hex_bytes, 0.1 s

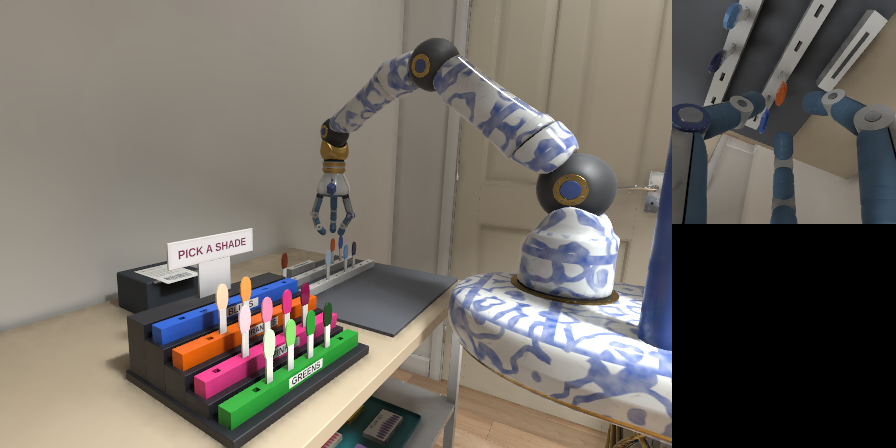R -5 205 1053, 0 100 0, -84 0 54, 36, tips 0 -26 147, 22 13 147, -23 13 147. Base. Camera 325, 0 18 98, 100 -3 0

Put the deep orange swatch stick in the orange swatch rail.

800800800800800800BF9800800800800800800800800800800800800
